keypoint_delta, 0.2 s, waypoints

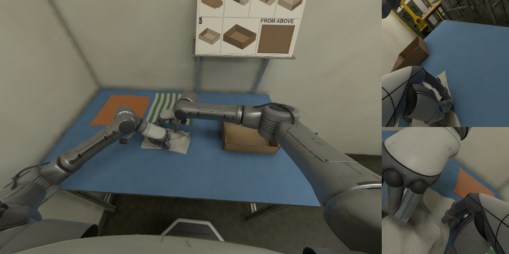R -124 599 483, -2 100 0, -99 -2 17, 65, tips 12 10 133, 25 91 136, 6 91 136, -12 92 131. L -142 600 377, 5 99 9, -99 4 9, 0, tips 21 -61 129, 25 -74 134, 5 -41 130, -11 -59 132. Base. Head 5 50. Camera 1415, 0 77 64, 100 0 0

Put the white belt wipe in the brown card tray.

R501502499489501503506500500t501506501i500495500m500495500r500495500 L500502500500500499500499500t502478486i498516496m500501499r500500500 B500500500 E501497
